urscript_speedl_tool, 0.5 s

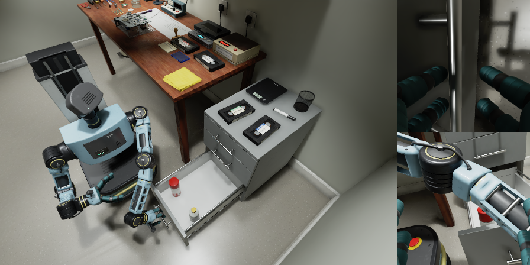R -433 955 428, 80 19 58, 54 21 -82, 112, tips 19 -66 131, 19 66 131, -19 66 131, -19 -66 131. L -250 1262 369, 48 83 30, -66 56 -50, 30, tips 19 23 131, 19 -23 131, -19 -24 131, -19 23 131. Camera 1415, -1 77 63, 100 1 0

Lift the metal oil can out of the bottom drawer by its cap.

speedl(in_tool([0.000, 0.000, -0.001, 0.00, 0.00, 0.00]), a=5) # right
rq_move(0) # right
set_thumb([0.000, 0.000, 0.000]) # right
set_index([0.000, 0.000, 0.000]) # right
set_middle([0.000, 0.000, 0.000]) # right
set_ring([0.000, 0.000, 0.000]) # right
speedl(in_tool([0.005, -0.009, -0.032, 0.00, 0.00, 0.00]), a=5) # left
rq_move(188) # left
set_thumb([0.000, 0.000, 0.000]) # left
set_index([0.000, 0.000, 0.000]) # left
set_middle([0.000, 0.000, 0.000]) # left
set_ring([0.000, 0.000, 0.000]) # left
